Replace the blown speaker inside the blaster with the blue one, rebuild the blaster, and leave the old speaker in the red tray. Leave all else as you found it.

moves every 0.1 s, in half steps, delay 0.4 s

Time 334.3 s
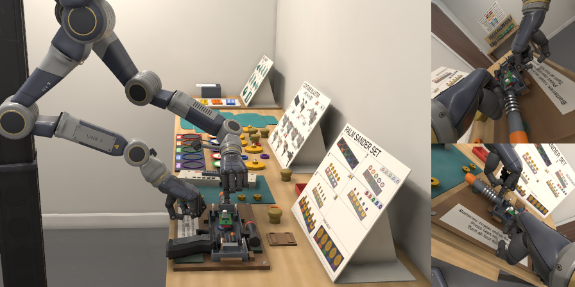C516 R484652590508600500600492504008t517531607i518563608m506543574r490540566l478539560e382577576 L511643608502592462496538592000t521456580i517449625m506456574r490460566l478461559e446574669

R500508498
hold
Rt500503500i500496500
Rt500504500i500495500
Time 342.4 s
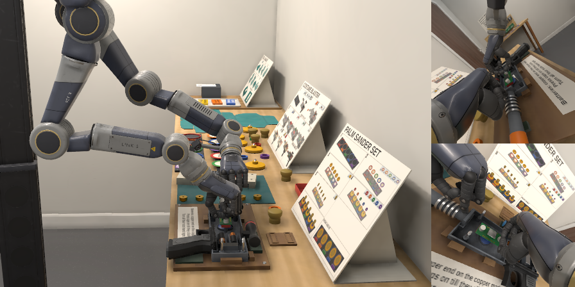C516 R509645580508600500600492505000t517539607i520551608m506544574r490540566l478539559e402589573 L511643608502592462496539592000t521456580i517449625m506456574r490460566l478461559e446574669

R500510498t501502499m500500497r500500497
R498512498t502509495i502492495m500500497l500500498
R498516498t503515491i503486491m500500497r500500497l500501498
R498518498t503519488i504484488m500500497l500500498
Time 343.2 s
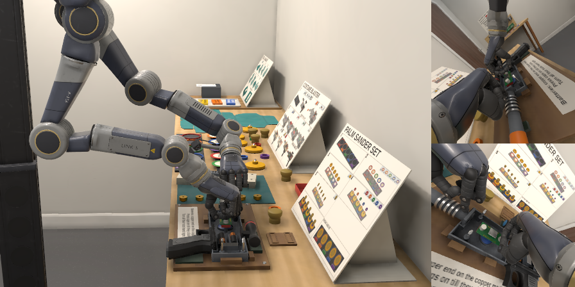C516 R509646580509600500600491504000t517540605i520550606m507544568r490540561l479540555e403589573 L511643609502592462496538592000t521456580i517449625m506456574r490460566l478461559e446574669

R500498498m500501498l500501498
R500494500
R500494500t502513492i502491492m500500502r500500501l501499501
Rt501502498i500502498m500497504r500499502l501499504
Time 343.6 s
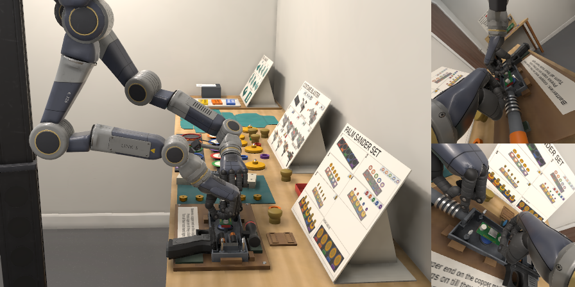C516 R509646580508600500600492505000t517540605i520550607m507544565r490540558l478541553e403589573 L511643608502592462496539592000t521456580i517450625m506456574r490460566l478461559e446574669

Rt500493501i498511500m500499505r499500505l500499505
Rt500492502i498511501m499500509r500499505l500499504
Rm499502505
Rt500497500m500501505r500500502l500500502
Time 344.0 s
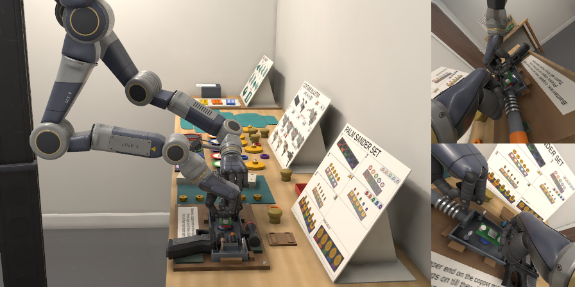C516 R509645580508600500600492505000t517541605i520552606m507543566r491540559l479540554e402589573 L511643608502592462496539592000t521456580i517450625m506456574r490460566l478461559e446575669

Rm500500502r500500502l500500502
hold
R500508498r500500502
R500514498l500499501
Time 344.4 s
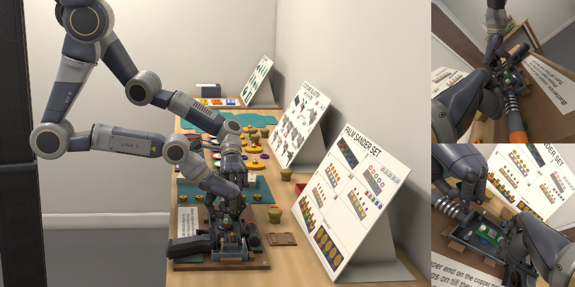C516 R509645580508600500600492505005t517533606i518562608m506544574r490540564l478540558e402589573 L511643608502592462496539592000t521456580i517450625m506456574r490460566l478461559e446575669

R500518498
R500518500
R500510500
hold
Ri500496500
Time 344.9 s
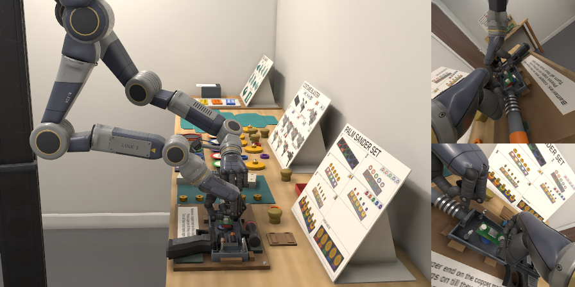C516 R509647580508600500600492505005t517533606i518562608m506543574r490540566l478539559e403589573 L511643608502592462496539592000t521456580i517450625m506456574r490460566l478461559e446574669

hold
Ri500495500
Ri500495500
Rt501503499i501497499
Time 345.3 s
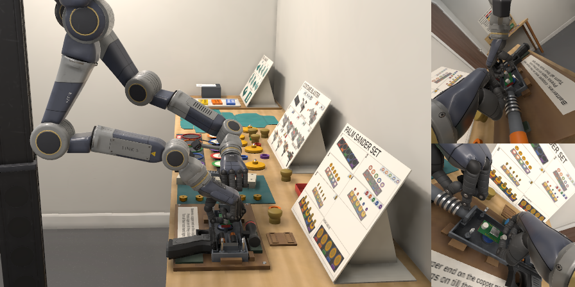C516 R509648580508600500600492505005t517533606i518561608m506543574r490540566l478539559e403589573 L511643608502592462496539592000t521456580i517450625m506456574r490460566l478461559e446574669

Rt502511495i502491494m500500497r500501498l501501498
Rt502517491i503486490r500500497
Rt501514493i502488492m500500497l501501497
Rt502514493m500500497r500500497
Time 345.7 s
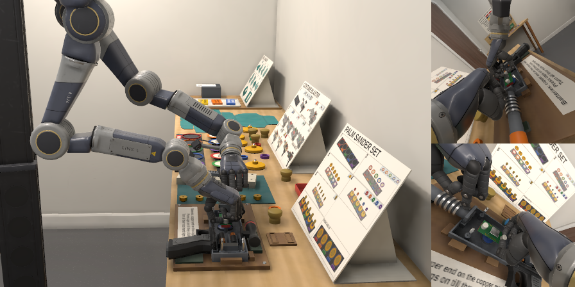C516 R509648580508600500600492505002t517533606i519557608m506543574r490540566l478539559e403589573 L511643608502592462496539592000t521456580i517450625m506456574r490460566l478461559e446574669

R500500500t501516491i501485490m500500497r500500497l500500498
R500496500t502517490i498485489m500500497l500500498
R502496500t503515492i498487491m500500497r500500497l500500498
Rt505516491i501485489m500500497l500501498
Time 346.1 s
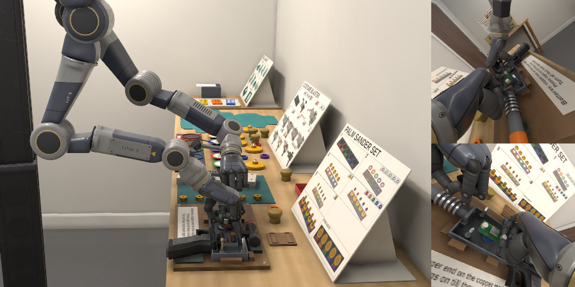C516 R509648580508600500600492504000t517535605i524556607m506543570r490540562l479540556e403589573 L511643608502592462496538592000t521456580i517450625m506456574r490460566l478461559e446574669

Rt506517490i503484488m500500497r500501497l500501498
Rm500500497l500501498
Rl500501498
Rm500501498r499501498
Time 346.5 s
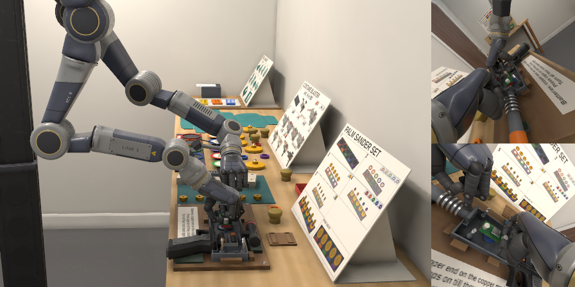C516 R509648580508600500600492505001t516535606i518557608m506543566r491540559l479540554e403589573 L511643608502592461496539592000t521456580i517449625m506456574r490460566l478461559e446575669

hold
hold
Rt502517490r500502499l500500499
Rt501513493i503487492r500501500
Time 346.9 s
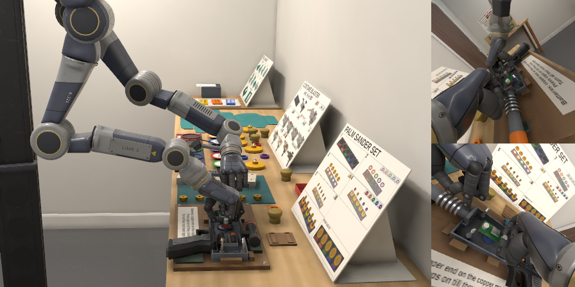C516 R509648580508600500600492505001t518535606i518557608m506544564r490541557l478542552e403589573 L511643608502592461496539592000t521456580i517449625m506456574r490460566l478461559e446575669

Rt500505498i501495498l501500500
Rt500499500i500501500r500499500l500500501 Li499496500
Rt500498500i500502500r500499500
Rt500496500i500504500
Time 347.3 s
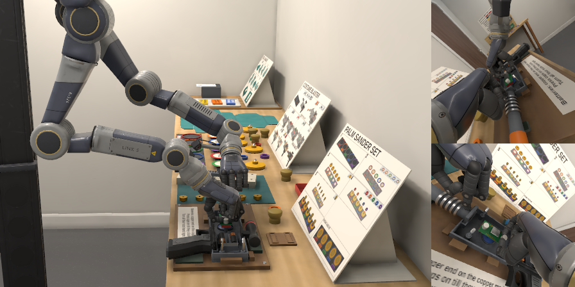C516 R509648580508600500600492505001t519535606i518557608m506544563r490543556l478542551e403589573 L511643608502592461496539592000t521456580i517449625m506456574r490460566l478461559e446574669

Rt500496501i500504500
Rt500497500
Rt499500500i499503500m500499503r500499502l501499502 Li499495501
R498500500m500500506r500499504
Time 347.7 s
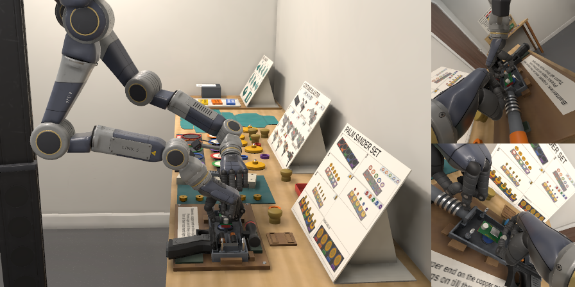C516 R510648580508600500600492504006t519531606i518560608m506544563r490542556l478542552e403589573 L511643608502592461496539592000t521456580i517450625m506456574r490460566l478461559e446574669

R498492500i500501499m500500506l501498505 L496508500
R500480500t499501500m500500506r500499506 L494500500
R500466500m500500505l500500503 L494490498
R496456500m500500505r500500504l500500502 L494482498
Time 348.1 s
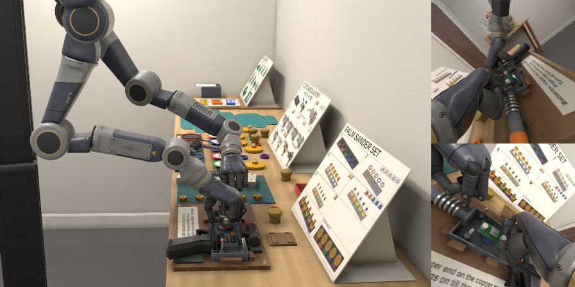C516 R509647580508600500600492505008t518530606i518563609m506544567r490541559l478541553e403589573 L511643608502592462496538592000t521456580i517450625m506456574r490460566l478461559e446574669

R496458500m500500503r500500502l500500502 L494472500500498500500i499498500
R496466500r500500502 L496460502498496500500i500502500
R498480500 L494438508498488500500i500502499
Rl501500501 L490416516496482498500i500501500
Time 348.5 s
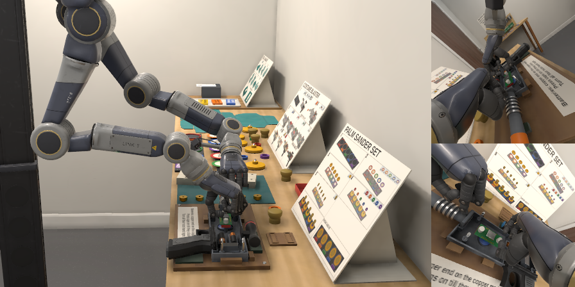C516 R510640579508600500600492504008t518531606i518564608m506544573r490540564l478540557e402589573 L510641608502593463496537593000t521456580i517449625m506456574r490460566l478461559e443577671

L484404530494474498500
L478400544494468500500
L470406564492464498500
L464418582492460496500
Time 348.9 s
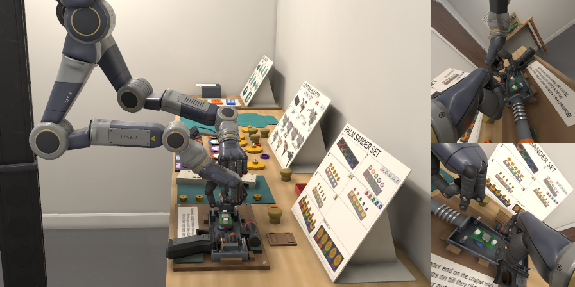C516 R510637579508600500600492505008t518531606i518564608m506544574r490540566l479540559e402589573 L509626610507592461486539591000t521456580i517451625m506456574r490460566l478461559e434583675

L458436596492456496500
L454452604490452496500
L452468610490452496500
L452480612492450494500
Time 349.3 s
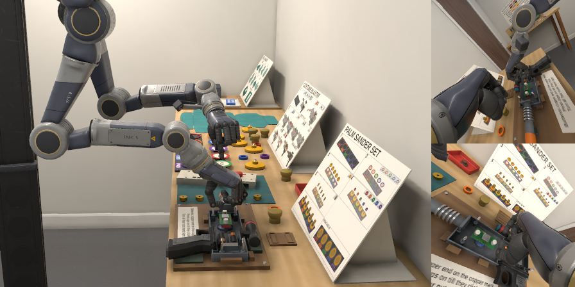C516 R510637579508600500600492505008t518531606i518564608m506544574r490540566l479540559e402589573 L505608623518590460465544583000t521456580i517452625m506456574r490460566l478461559e416591678

L452490612494450494500
R498500500 L452498614494450492500
L452502614496450492500
L452502614496450492500
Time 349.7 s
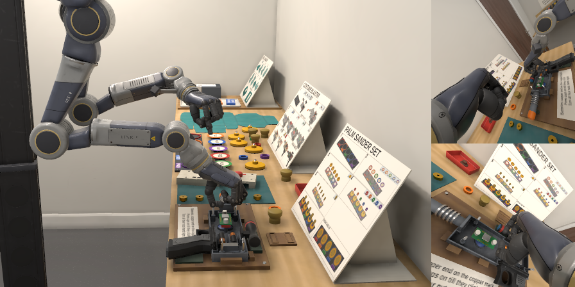C516 R510637579508600500600492505008t518531606i518564608m506544574r490540566l479540559e402589573 L494599650538585465437552558000t521456580i517452625m506456574r490460566l478461559e392593673

L452502614498452492500
L452504614498456492500e474480448
L454504612498460492500e492486454
L454502612500462492500
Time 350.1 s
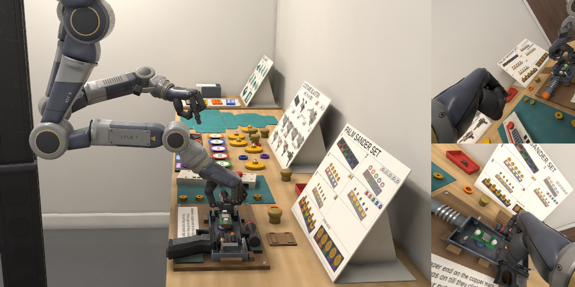C516 R510637580508600500600492505008t518531606i518564608m506544574r490540566l479540559e402589573 L485599675554582479424558529000t521456580i517452625m506456574r490460566l478461559e374589661

L458502602500468494500
L464502590500476496500
L472502568502484498500
L482500544502490498500
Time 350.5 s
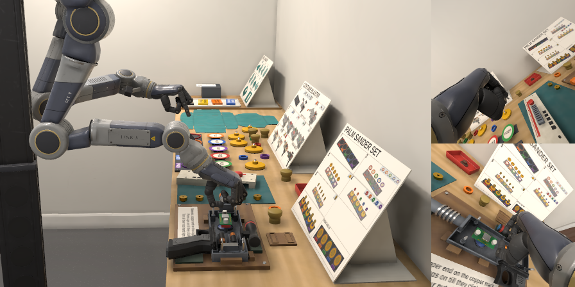C516 R510637579508600500600492505008t518531606i518564608m506544574r490540566l479540559e402589573 L476599697562578494422562508000t521456580i517452625m506456574r490460566l478461559e371586652

L490500522500494498500
hold
hold
hold
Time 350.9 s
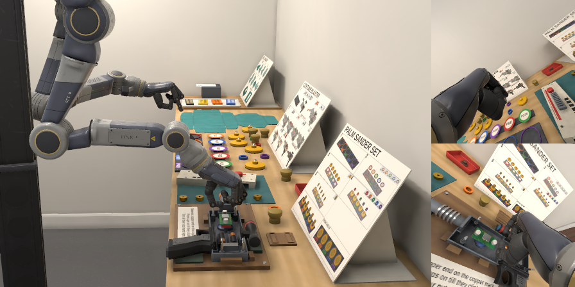C516 R510637580508600500600492505008t518531606i518564608m506544574r490540566l479540559e402589573 L470600713564577502423564497000t521456580i517452625m506456574r490460566l478461559e375587652

hold
hold
R496498500
hold
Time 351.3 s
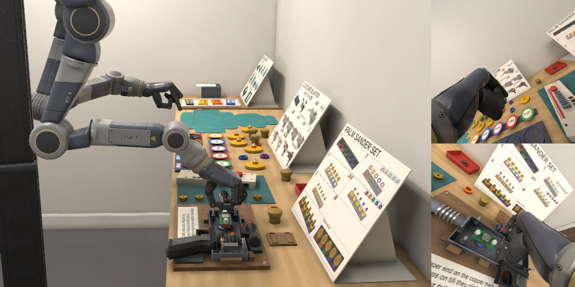C516 R510637580508600500600492505008t518531606i518564608m506544574r490540566l479540559e402589573 L470600714564576503424564496000t521456580i517452625m506456574r490460566l478461559e375587652

Rl500499500
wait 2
R498492520500494500500t499493500i499506500
R496484546500488500500t499491501i499507500
R494488578500480500500
R494494604500470502500t500497500
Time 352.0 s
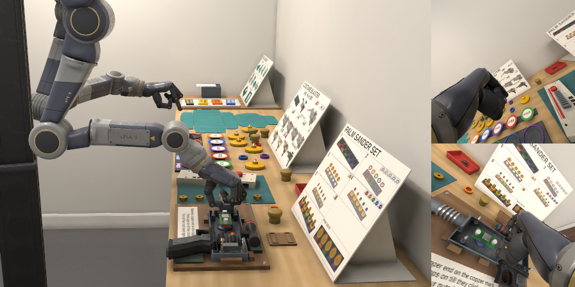C516 R509637580508600500600492505008t518531606i518564608m506544574r490540566l479539559e402588573 L470600714564576503424564496000t521456580i517452625m506456574r490460566l478461559e375587652

R492498616500462502500
R492498620500456502500t500500499
R492500620500452502500
R492500618500448502500
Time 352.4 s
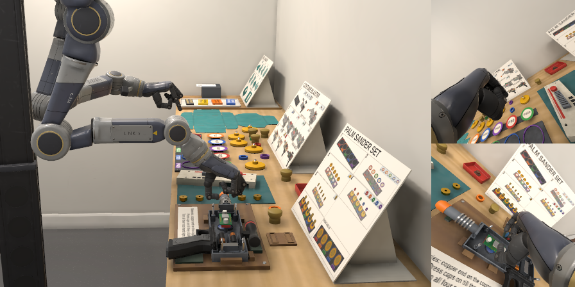C516 R508635596507600501598493520019t517523607i517570608m506544574r490540566l479539559e404589571 L470600714564576503424564496000t521456580i517452625m506456574r490460566l478461559e375587652

R492498618500446502500
R492498620500446502500
R492498620500446502500 L498498498
R492498618500446502500
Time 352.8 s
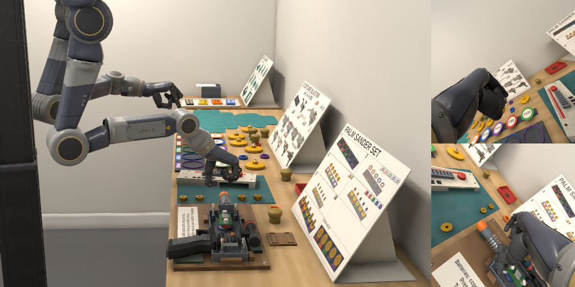C516 R507635622505600502585495553019t517523606i517570608m506544574r490540566l479539559e415592569 L470600714564576503424564496000t521456580i517452625m506456574r490460566l478461559e375587652

R492498618500448500500
R492498618500450500500
R492502618500454502500
R492508614500460502500
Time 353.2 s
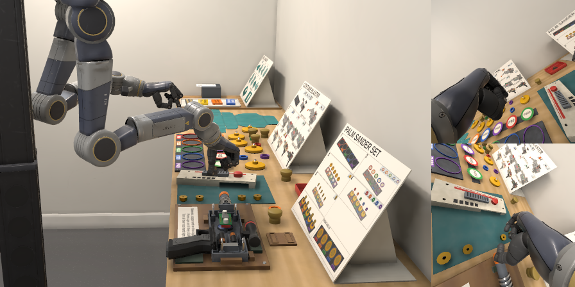C516 R506635652502600502552497585019t517523606i517570608m506544574r490540566l479539559e434593574 L470600714564576503424564496000t521456580i517452625m506456574r490460566l478461559e375587651

R494526594502468500500
R496542568502476500500
R498542534502486500500
R500530510502492498500
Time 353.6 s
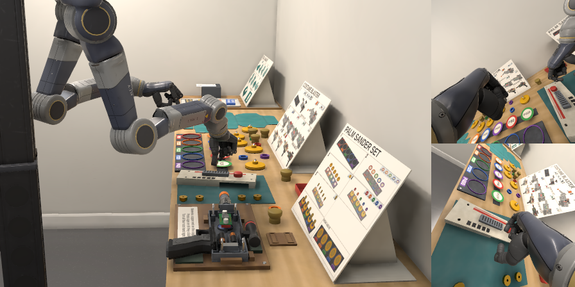C516 R504636674500600501524499597019t517523606i517570608m506544574r490540566l479539559e455587586 L470600714564576503424564496000t521456580i517452625m506456574r490460566l478461559e375587651

R500516500
R498504498502500500500
hold
hold
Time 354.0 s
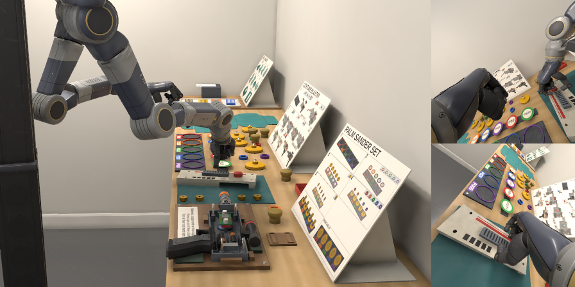C516 R504644684500600501511499599019t517523606i517570608m506544574r490540566l479539559e461583594 L470600714564576503424564496000t521456580i517452625m506456574r490460566l478461559e375587651

hold
hold
hold
hold
hold
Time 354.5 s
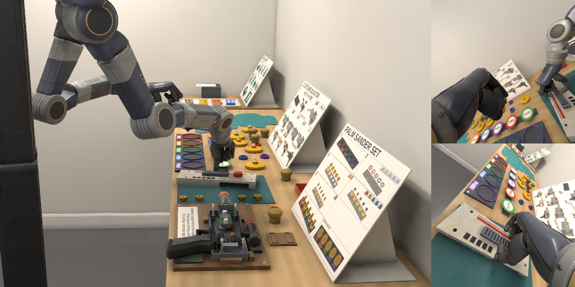C516 R504645684500600502511498599019t517523606i517570608m506544574r490540566l479539559e461583594 L470600714564576503424564496000t521456580i517452625m506456574r490460566l478461559e375587651

hold
R500516498500502500500
R500534498
R500534498
R500522498
R500510498
hold
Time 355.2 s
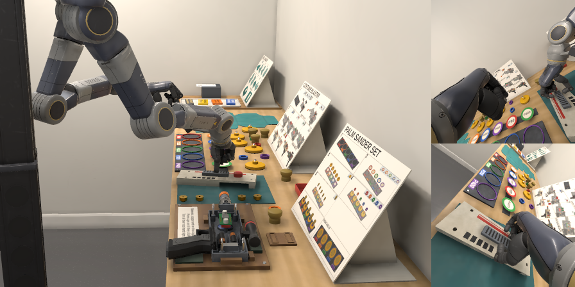C516 R504649684500600502512498599019t517523606i517570608m506544574r490540566l479539559e461582595 L470600714564576503424564496000t521456580i517452625m506456574r490460566l478461559e375587651

R498500498
Rt500504500i500496500
Rt500512500i501488500
hold
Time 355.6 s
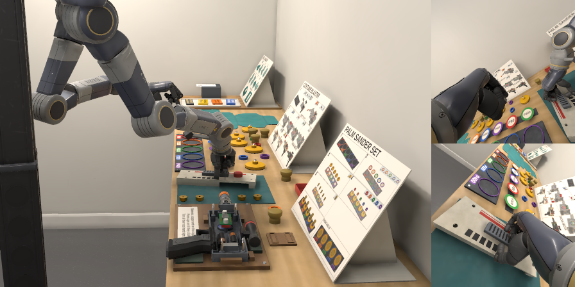C516 R504652684500600502512498599019t517523606i517570608m506544574r490540566l479539559e461582596 L470600714564576503424564496000t521456580i517452625m506456574r490460566l478461559e375587651

Rt500508500i500498500
Rt501501498i501498498m500500499r500500499
Rt501505496i502493495m500500497r500500497l500500498
Rt501508495i502488494l501500497
R498496500i502489495m500500497r500500497
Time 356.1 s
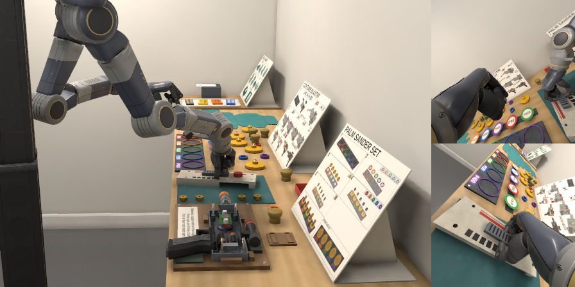C516 R504651684500600502512498599012t517528608i517564609m506544574r490540566l479539559e461582596 L470600714564576503424564496000t521456580i517452625m506456574r490460566l478461559e375587651

R498490498t501511496i502487495m500500497r500500497l501501497
R498482498m500500497r500500497
R498476498m500500497r500500497l500500498
R500474498m500500497r500500497l500500498
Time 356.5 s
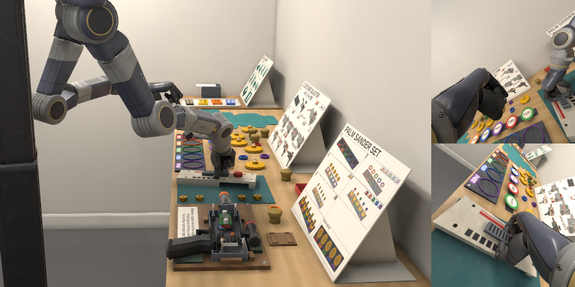C516 R504652684500600502512498599011t517528606i518565607m506544571r490540563l479539557e461582596 L470600714564576503424564496000t521456580i517452625m506456574r490460566l478461559e375587651

R500476498
R498484498m500500497r500501498l500501498
hold
hold
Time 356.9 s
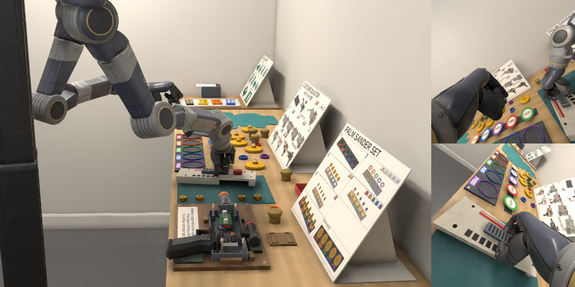C516 R504648684500600502512498599011t517528607i518564608m506544568r490540560l479539554e461582594 L470600714564576503424564496000t521456580i517452625m506456574r490460566l478461559e375587651

Rm500501498r499501499l500501499
hold
hold
R500474496500506500500r500501499l500501499
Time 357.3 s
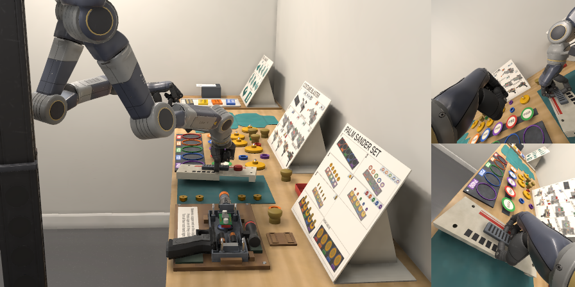C516 R504646684500600502512498599012t517528607i518564608m506544564r490541557l479541552e461583594 L470600714564576503424564496000t521456580i517452625m506456574r490460566l478461559e375587651

R500450486500512500500
R500434458500518500500
R502432428500526500500r500502499
R504450402500532500500
R504472386500536502500
R504490380500542502500
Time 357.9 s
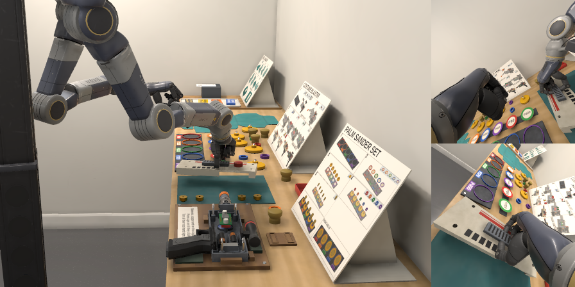C516 R504637680500600502520498598012t517528607i518564608m506545563r490542556l478542551e458585589 L470600714564576503424564496000t521456580i517452625m506456574r490460566l478461559e375587651

R506498380498544502500
R506500380498546502500
R504500380498548500500
R504502380498548500500
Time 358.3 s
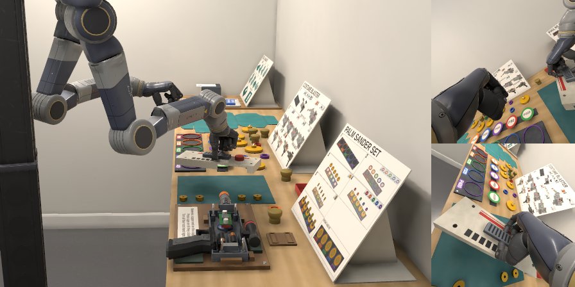C516 R505630657500600503546497589012t518528607i518564608m506545563r490543556l478542551e442592577 L470600714564576503424564496000t521456580i517452625m506456574r490460566l478461559e375587651

R504502380498548502500
R506500380500548502500
R506500380500546500500
R504500378498544500500
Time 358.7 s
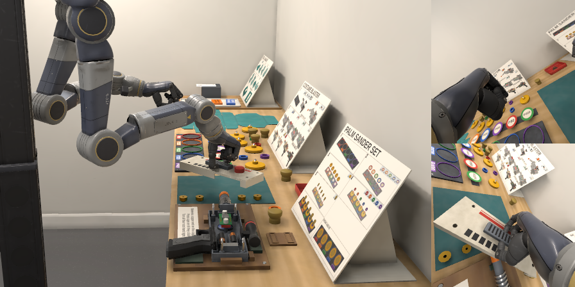C516 R506630635501600502571498570012t518528607i518564608m506545563r490543556l478542551e424593571 L470600714564576503424564496000t521456580i517452625m506456574r490460566l478461559e375587651

R504500380498542500500
R504500382500540500500
R504500384500534500500
R504500396500528502500
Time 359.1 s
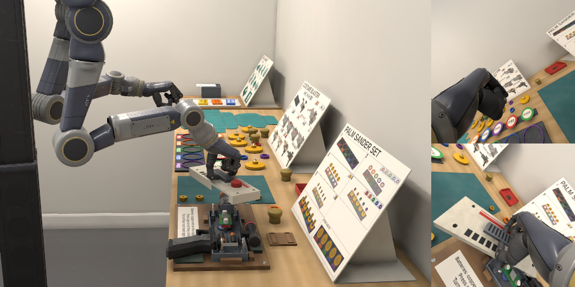C516 R508630609501600503591498541012t518528607i518564608m506545563r490543556l478542551e411591570 L470600714564576503424564496000t521456580i517452625m506456574r490460566l478461559e375587651

R502502414500520502500
R500508444498512500500
R500512470498508500500 L498500500
R498508488
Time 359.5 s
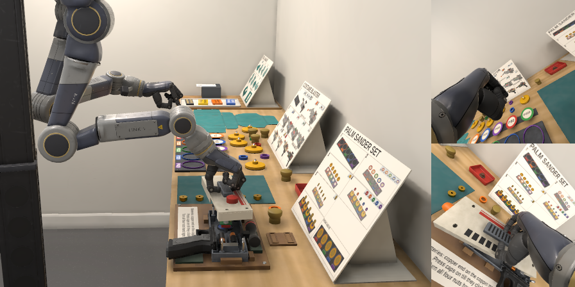C516 R509630581501600503599499512012t518528607i518564608m506545563r490543556l478542551e406590573 L470600714564576503424564496000t521456580i517452625m506456574r490460566l478461559e375587651

hold
hold
hold
hold
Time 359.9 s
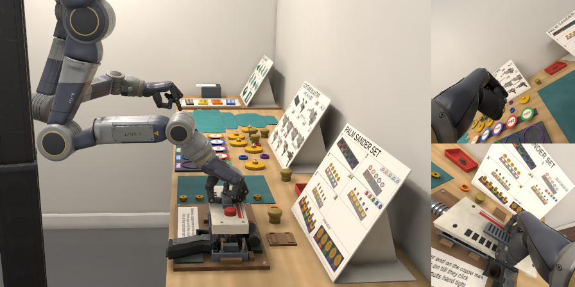C516 R509632572500600502600500505012t518528607i518564608m506545563r490543556l478542551e407590574 L470600714564576503424564496000t521456580i517452625m506456574r490460566l478461559e375587651

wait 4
R500502500
R500508500
R500510500
R498510500500498498500
hold
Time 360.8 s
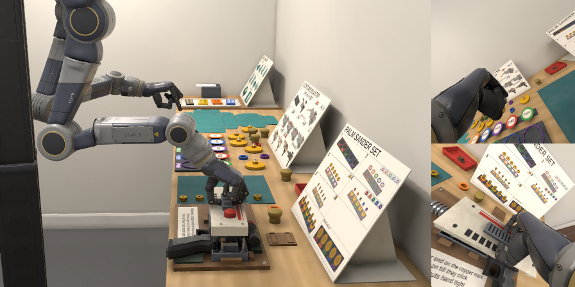C516 R509633572500600502600500505012t518528607i518564608m506545563r490543556l478542551e407590574 L470600714564576503424564496000t521456580i517452625m506456574r490460566l478461559e375587651

R498500498
hold
hold
hold
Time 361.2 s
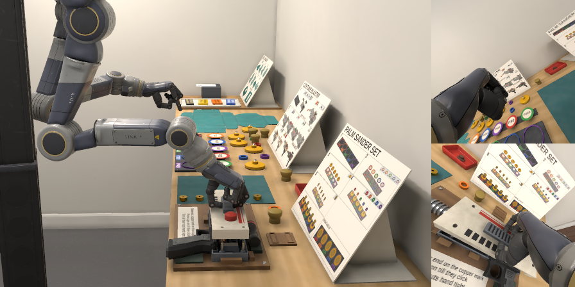C516 R509635572501600502600499506012t518528607i518564608m506545563r490543556l478542551e406590574 L470600714564576503424564496000t521456580i517452625m506456574r490460566l478461559e375587651

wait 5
R496500500
R496504500e500500508
R498506500
R498508500
R498506502
R498504500
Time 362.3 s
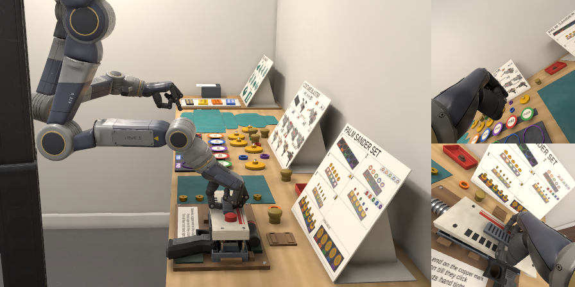C516 R509636572501600502600499506012t518528607i518564608m506545563r490543556l478542551e406590575 L470600714564576503424564496000t521456580i517452625m506456574r490460566l478461559e375587651

hold
hold
hold
R498504500
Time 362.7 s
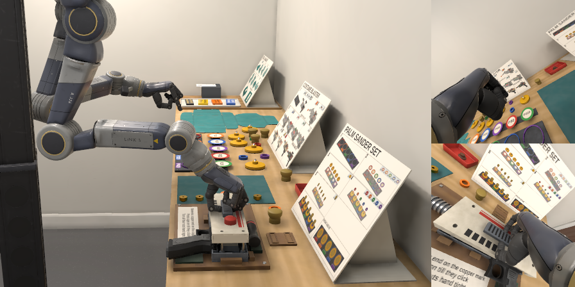C516 R509637572501600502600499506012t518528607i518564608m506545563r490543556l478542551e406590575 L470600714564576503424564496000t521456580i517452625m506456574r490460566l478461559e375587651

R498510500
R498514500
R498514500
R498512500
R498512500
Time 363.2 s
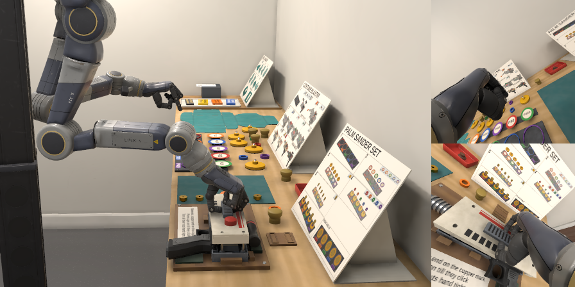C516 R510638572501600502600499506012t518528607i518564608m506545563r490543556l478542551e406590575 L470600714564576503424564496000t521456580i517452625m506456574r490460566l478461559e375587651

R498512500
R498510500
hold
hold
